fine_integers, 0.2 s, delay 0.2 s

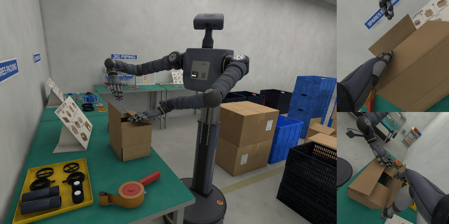R 467 -380 340, 0 0 -100, 36 93 0, 96, tips 15 -15 121, 21 104 125, 4 109 124, -12 110 121, -28 107 100. L 449 -170 186, 34 -20 -92, -80 45 -40, 27, tips 55 -104 75, 27 -140 100, 4 -153 103, -18 -144 98, -40 -123 85. Base. Camera 1210 601 625, -76 -58 -30, -62 78 5
46748,-38042,34032,-5794,-30861,-34,9600,1516,-1523,12138,2056,10436,12458,367,10932,12420,-1246,10966,12051,-2784,10702,10048,44938,-17032,18571,-14644,24992,-5249,2721,5490,-10412,7466,2659,-14004,10035,421,-15263,10334,-1750,-14424,9799,-3961,-12296,8536,0,0,0

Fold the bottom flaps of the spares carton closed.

46686,-38090,34038,-5776,-30839,-29,9600,1525,-1607,12089,2075,10856,12246,364,10961,12374,-1242,10924,12056,-2799,10731,10075,44588,-16951,24845,-14617,25025,-5136,2883,5579,-10405,7487,2655,-14310,9734,422,-15527,9977,-1760,-14636,9540,-3955,-12295,8538,2,-1,1
